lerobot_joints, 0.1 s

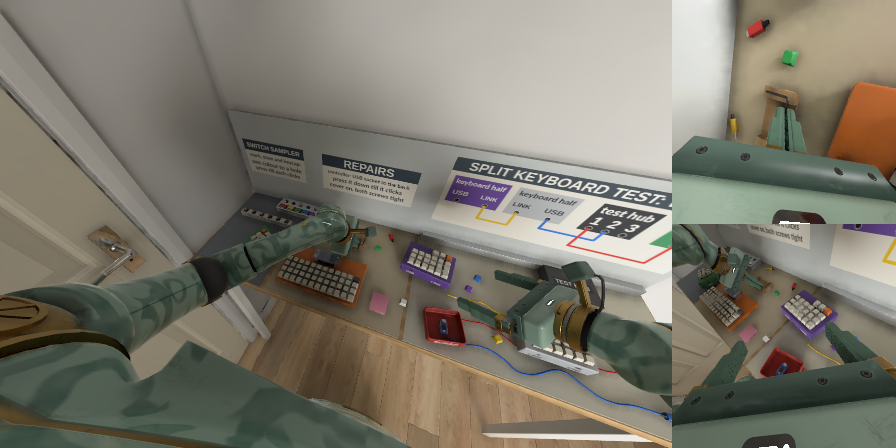R joints 14 59 -28 128 -130 50 -21, 423 -178 174, 51 64 -58, 78 -62 0, 110. L joints 38 23 -48 85 50 -74 150, 560 132 24, 49 -20 -85, -87 0 -50, 2. Torso joints 414. Base. Head 21 47. Camera 117 28 598, 64 24 -73, 36 -93 0
{"right_j1.pos": 13.5, "right_j2.pos": 58.5, "right_j3.pos": -27.6, "right_j4.pos": 127.7, "right_j5.pos": -130.2, "right_j6.pos": 49.6, "right_j7.pos": -21.2, "right_grip.pos": 100, "left_j1.pos": 37.7, "left_j2.pos": 23.4, "left_j3.pos": -48.1, "left_j4.pos": 84.6, "left_j5.pos": 49.8, "left_j6.pos": -73.9, "left_j7.pos": 149.8, "left_grip.pos": 2, "t1.pos": 413.7, "forward.pos": 0.0, "left.pos": 0.0, "turn_left.pos": 0.0, "pan.pos": 20.8, "tilt.pos": 47.0}

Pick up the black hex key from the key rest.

{"right_j1.pos": 13.5, "right_j2.pos": 58.6, "right_j3.pos": -27.6, "right_j4.pos": 127.7, "right_j5.pos": -130.2, "right_j6.pos": 49.6, "right_j7.pos": -21.3, "right_grip.pos": 100, "left_j1.pos": 38.5, "left_j2.pos": 24.0, "left_j3.pos": -47.1, "left_j4.pos": 87.5, "left_j5.pos": 51.8, "left_j6.pos": -77.8, "left_j7.pos": 151.6, "left_grip.pos": 0, "t1.pos": 413.7, "forward.pos": 0.0, "left.pos": 0.0, "turn_left.pos": 0.0, "pan.pos": 20.7, "tilt.pos": 47.0}
